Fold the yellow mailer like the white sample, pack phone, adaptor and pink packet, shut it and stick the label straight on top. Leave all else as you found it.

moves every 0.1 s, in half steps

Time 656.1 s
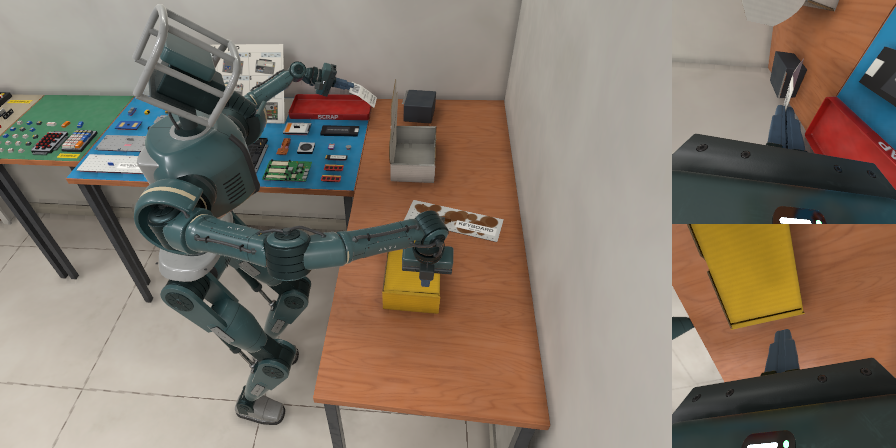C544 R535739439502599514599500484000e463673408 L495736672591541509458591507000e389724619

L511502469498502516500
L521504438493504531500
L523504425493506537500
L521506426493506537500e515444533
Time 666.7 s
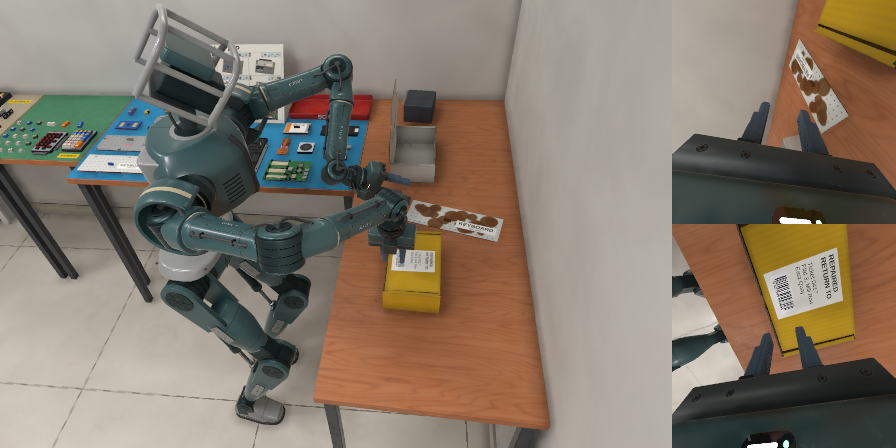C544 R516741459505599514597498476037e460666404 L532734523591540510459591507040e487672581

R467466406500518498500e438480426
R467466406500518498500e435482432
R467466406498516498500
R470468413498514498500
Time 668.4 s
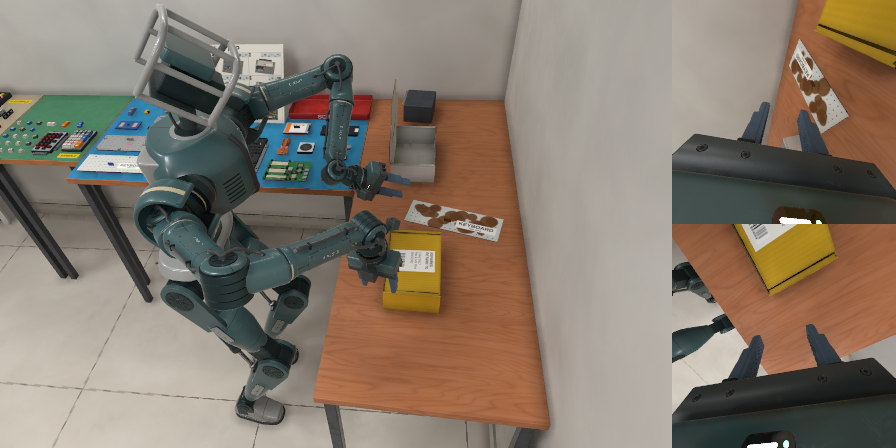C544 R507731432511599513591495460060e440662385 L532734523591540510459591507040e487672581

hold
hold
hold
hold
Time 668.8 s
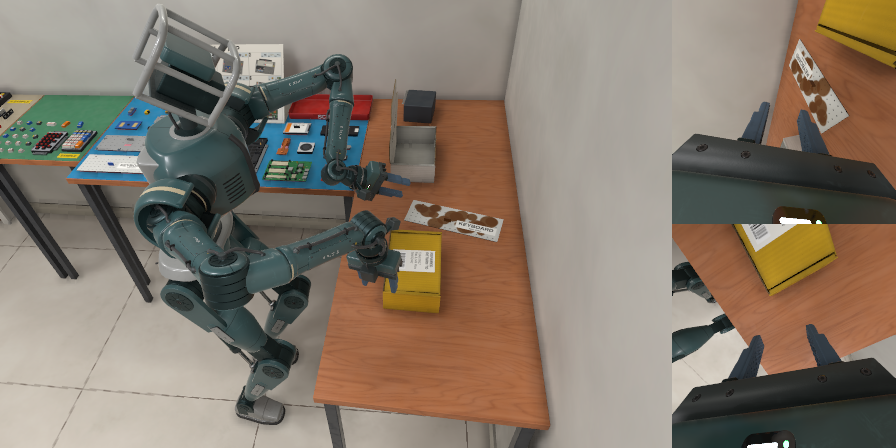C544 R507731432511599513591495460060e440662385 L532734523591540510459591507040e487672581

done
